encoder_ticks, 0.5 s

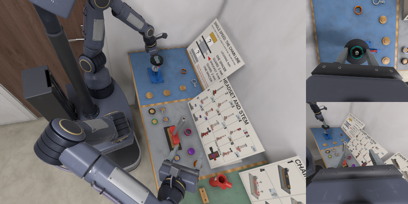R joints -2 -26 -60 99 36 87 55, 253 -440 396, 75 55 -35, 66 -66 36, 76. L joints -47 23 -53 120 15 25 146, 449 199 156, 36 -11 -93, -30 -95 0, 56. Torso joints 550. Base. Camera 31 -515 995, 27 43 -86, 92 -39 9
2024,1752,1370,3176,2457,3043,2672,76,1513,2310,1441,3410,2219,2333,3708,56,550,0,0,2048

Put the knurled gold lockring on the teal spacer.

2076,1901,1416,3222,2218,2935,2626,60,1374,2264,1306,3423,2135,2393,3800,56,550,0,0,2048
